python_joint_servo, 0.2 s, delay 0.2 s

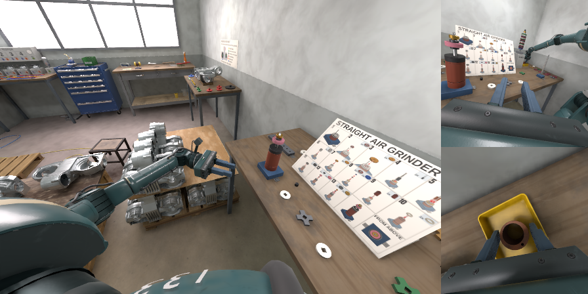R joints 87 89 -126 57 -82 38 35, 303 -787 38, 18 -35 -92, -89 -45 -1, 61. L joints 34 40 -40 79 -39 70 -93, 479 117 167, -2 -100 -1, -100 2 0, 30. Torso joints 467. Base. Camera 112 28 559, 75 26 -61, 33 -95 0
right.servo_j([1.521, 1.552, -2.192, 0.999, -1.433, 0.661, 0.619])
right.gripper.move(0.061)
left.servo_j([0.589, 0.699, -0.705, 1.371, -0.682, 1.226, -1.621])
left.gripper.move(0.030)
torso.move(0.467)
base.move(0.000, 0.000, 0.000)

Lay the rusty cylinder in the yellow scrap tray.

right.servo_j([1.620, 1.655, -2.032, 1.091, -1.624, 0.856, 0.638])
